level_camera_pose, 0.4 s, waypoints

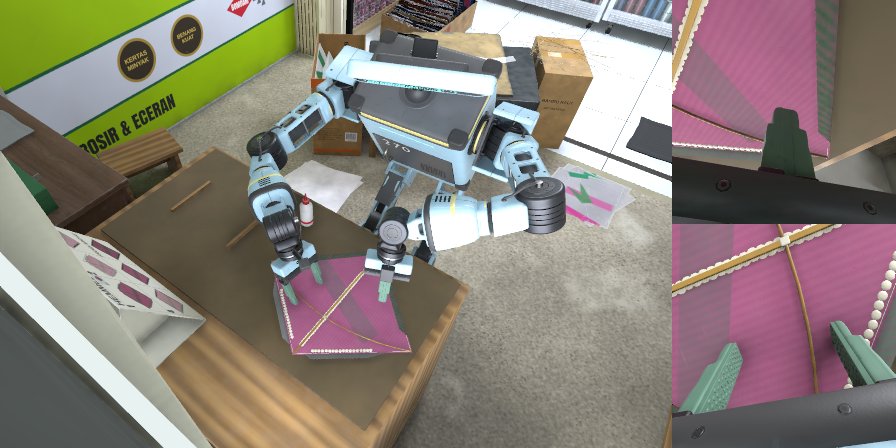R -70 1011 649, 28 92 -27, -70 0 -71, 80. L 128 974 607, -8 95 -32, 98 1 -20, 0. Base. Camera 1034, 1 75 66, 100 -1 0
R483753412528592473430500429080 L532744402492595468598501480000 B500500500

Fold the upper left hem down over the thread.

R483754412527592473430500429080 L523743384473593475572502430000
